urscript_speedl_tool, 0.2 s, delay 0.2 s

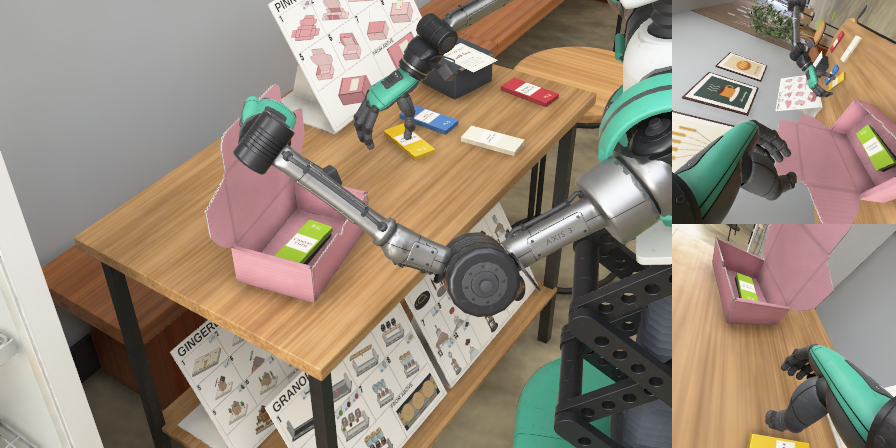R 45 965 1490, -1 100 0, -96 -1 -29, 62, tips 15 8 125, 21 86 125, 4 86 126, -13 86 121, -27 88 109. L -159 748 1136, -42 79 45, -37 31 -88, 22, tips 15 -28 124, 21 -65 125, 4 -65 125, -12 -67 122, -28 -68 109. Base. Camera 1040, -4 62 79, 100 6 0

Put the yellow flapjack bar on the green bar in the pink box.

speedl(in_tool([-0.108, -0.132, 0.049, -0.01, 0.00, -0.40]), a=5) # right
rq_move(87) # right
set_thumb([0.000, 0.000, 0.000]) # right
set_index([0.000, 0.000, 0.000]) # right
set_middle([0.000, 0.000, 0.000]) # right
set_ring([0.000, 0.000, 0.000]) # right
set_little([0.000, 0.000, 0.000]) # right
speedl(in_tool([0.000, 0.000, 0.000, 0.00, 0.00, 0.00]), a=5) # left
rq_move(196) # left
set_thumb([0.000, 0.000, 0.000]) # left
set_index([0.000, 0.000, 0.000]) # left
set_middle([0.000, 0.000, 0.000]) # left
set_ring([0.000, 0.000, 0.000]) # left
set_little([0.000, 0.000, 0.000]) # left
set_base([0.000, 0.000, 0.00])
